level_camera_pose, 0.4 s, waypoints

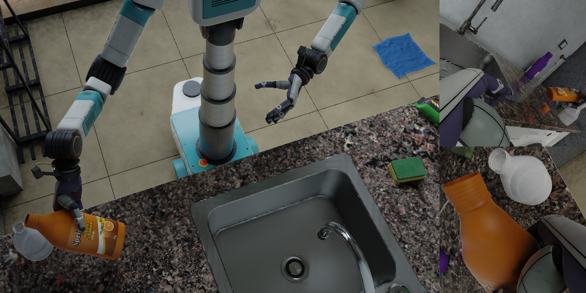R -338 1182 397, 46 29 -84, -55 84 -1, 54, tips 15 14 123, 21 82 123, 3 83 123, -13 81 119, -28 76 107. L 167 1221 825, -96 14 -24, -24 0 97, 93, tips 15 10 122, 21 -104 119, 4 -105 123, -13 -106 120, -28 -101 99. Camera 2249, 2 88 48, 100 -2 0
R415796349546529416445584499054t500500500i500500500m500500500r500500500l500500500 L542805456404514476476500597093t500500500i500500500m500500500r500500500l500500500

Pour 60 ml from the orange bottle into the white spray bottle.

R413795349545526415453588502039t506545480i500470495m500482497r501491499 L542805456404514477477500597093t500499500
